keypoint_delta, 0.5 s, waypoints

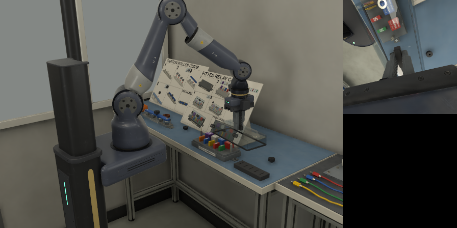R 250 489 1273, 0 100 0, 87 0 49, 13. Base. Camera 636, -1 32 95, 100 3 0

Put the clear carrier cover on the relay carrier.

R420503591513500505489500495 B500500500
